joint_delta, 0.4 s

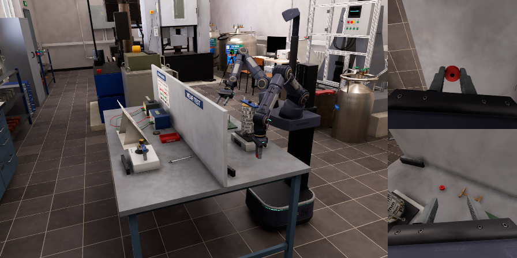R joints 61 32 60 132 16 -10 105, 470 -157 249, 67 47 -57, 57 -82 0, 59. L joints 16 48 -22 79 -1 45 140, 500 452 94, 1 0 -100, -19 -98 -1, 29. Torso joints 577. Base. Camera 1308 1755 848, -29 -89 -36, -95 32 -4

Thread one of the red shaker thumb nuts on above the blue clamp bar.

R499503498500499498499500 L401371493634441521513471 T501 B500500500
